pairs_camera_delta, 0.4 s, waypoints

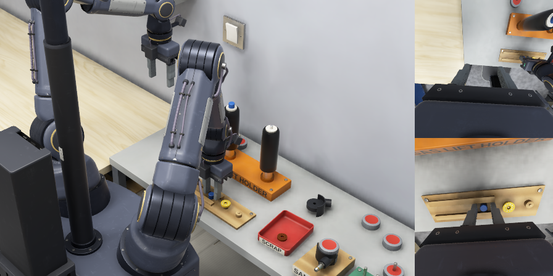R 13 153 1876, -1 81 58, 71 41 -57, 31. L -131 -172 1887, -1 81 58, 71 42 -57, 66. Base. Camera 1240, 1 -81 -58

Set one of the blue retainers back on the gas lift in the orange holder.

R: position x=-2 y=+1 z=-2 rotation rx=-0.2 ry=-0.4 rz=+0.0 | L: position x=+0 y=-1 z=+0 rotation rx=-0.3 ry=-0.4 rz=-0.1 | base forward=+0 left=+0 turn_left=+0.0
